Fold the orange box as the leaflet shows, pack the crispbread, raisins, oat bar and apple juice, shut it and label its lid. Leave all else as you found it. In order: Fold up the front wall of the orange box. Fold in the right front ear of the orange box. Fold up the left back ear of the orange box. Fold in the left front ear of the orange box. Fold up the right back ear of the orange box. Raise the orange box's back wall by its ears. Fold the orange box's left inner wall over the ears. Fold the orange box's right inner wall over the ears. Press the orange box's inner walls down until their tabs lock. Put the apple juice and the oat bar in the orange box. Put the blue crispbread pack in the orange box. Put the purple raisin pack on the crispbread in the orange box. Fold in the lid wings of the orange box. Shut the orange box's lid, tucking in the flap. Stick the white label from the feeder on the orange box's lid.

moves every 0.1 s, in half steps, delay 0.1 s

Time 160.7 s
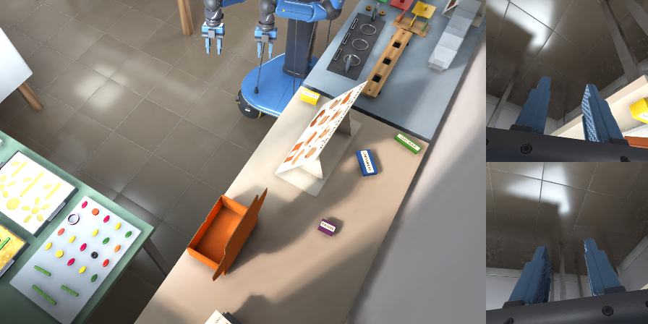C560 R461849591496594466599500487041e505820674 L519849584496594466599500488038e593819627

R500540500e500540500 L500540500e500540500
R500538500e500540500 L500538500e500540500
R500538500e500540500 L500538500e500540500
R500536500e500540500 L500536500e500540500
R500526500e498540497 L500528500e497540500
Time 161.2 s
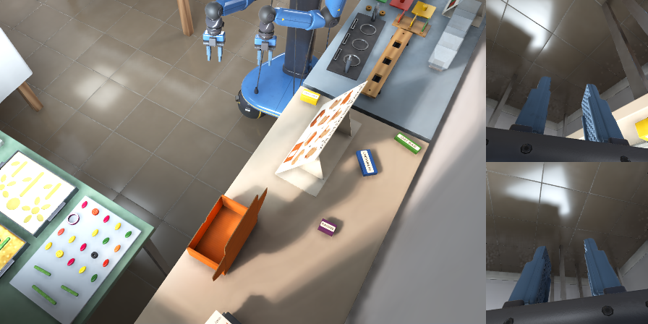C560 R461861591496594466599500487041e505831675 L519861584496594466599500488038e594830627

R500512500e498526497 Le496524498
hold
hold
L501502502
hold
